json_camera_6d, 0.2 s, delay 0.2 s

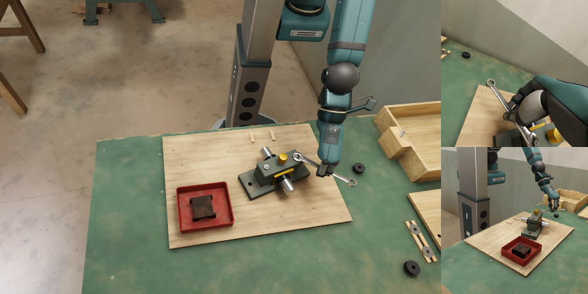R 273 57 725, 9 60 80, -28 78 -56, 8, tips 16 33 125, 20 57 126, 4 53 124. Base. Camera 725, 7 -57 -82
{"arm": {"position": [0.273, 0.057, 0.725], "rotation": [0.956, 0.172, -0.237, -0.279, 0.783, -0.556], "gripper": 0.008, "thumb": [0.016, 0.033, 0.125], "index": [0.020, 0.057, 0.126], "middle": [0.004, 0.053, 0.124]}, "base": [0.000, 0.000, 0.000]}

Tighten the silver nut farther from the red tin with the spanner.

{"arm": {"position": [0.285, 0.051, 0.730], "rotation": [0.961, 0.161, -0.227, -0.262, 0.799, -0.541], "gripper": 0.000, "thumb": [0.009, 0.057, 0.115], "index": [0.020, 0.043, 0.120], "middle": [0.004, 0.050, 0.122]}, "base": [0.000, 0.000, 0.000]}
